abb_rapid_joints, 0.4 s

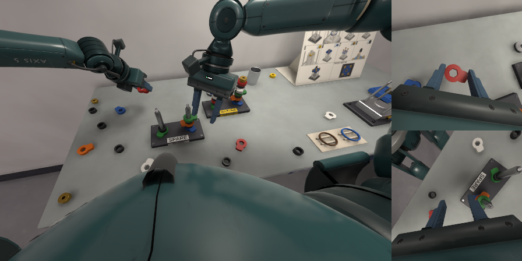R joints 115 39 -108 113 126 -75 107, 352 -90 152, -25 22 -94, 66 75 0, 49. L joints 115 31 -125 97 -97 39 45, 587 104 110, 52 -25 -81, -45 -89 -1, 49. Torso joints 357. Base. Head -11 53. Camera 101 -15 426, 58 -12 -80, -20 -98 0
T_ROB_R: MoveAbsJ [115.4,38.8,-107.5,112.8,126.4,-75.0,107.4], vmax, fine, tool0;
T_ROB_R: g_MoveTo 48.6;
T_ROB_L: MoveAbsJ [115.0,31.3,-125.0,97.1,-97.2,38.8,45.4], vmax, fine, tool0;
T_ROB_L: g_MoveTo 49.5;
Set_torso [357.3];
Set_base [0.0,0.0,0.0];
Set_head [-11.4,53.4];

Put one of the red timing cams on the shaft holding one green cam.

T_ROB_R: MoveAbsJ [103.6,49.1,-111.5,122.5,123.5,-74.5,88.6], vmax, fine, tool0;
T_ROB_R: g_MoveTo 49.1;
T_ROB_L: MoveAbsJ [124.5,25.5,-120.3,116.0,-105.5,58.9,89.2], vmax, fine, tool0;
T_ROB_L: g_MoveTo 39.9;
Set_base [-0.2,0.0,0.0];
Set_head [-11.5,53.2];
